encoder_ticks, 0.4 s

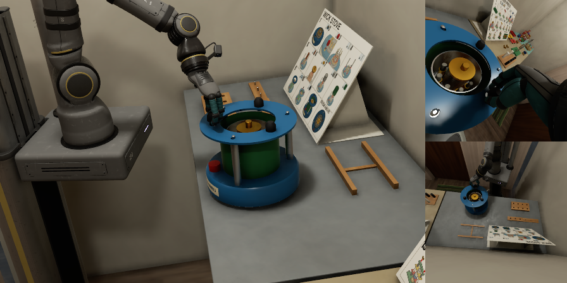R joints -30 -5 -24 132 -51 47 100, 403 -61 198, 0 1 -100, 50 -87 -1, 17, tips 13 21 104, 20 49 105, 5 53 105. Torso joints 567. Base. Camera 616 -1187 734, -17 87 -46, 98 14 -10
1712,1996,1772,3552,1470,2585,3181,17,13,21,104,20,49,105,5,53,105,567,0,0,2048

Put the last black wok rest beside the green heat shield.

1714,2003,1771,3559,1464,2574,3191,25,13,16,104,20,55,105,5,59,105,567,0,0,2048
